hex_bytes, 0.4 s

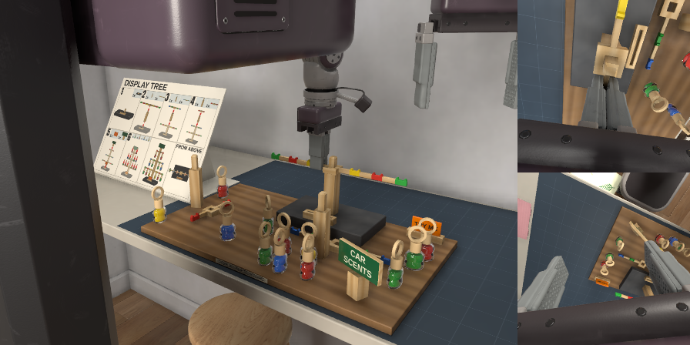R 245 91 532, 0 100 0, -100 0 7, 94. L 121 287 899, 0 100 1, -62 1 -79, 5. Base. Camera 432, 0 32 95, 100 1 0

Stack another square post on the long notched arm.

8008008008008008000008017FF7F180780981D7CA800800800
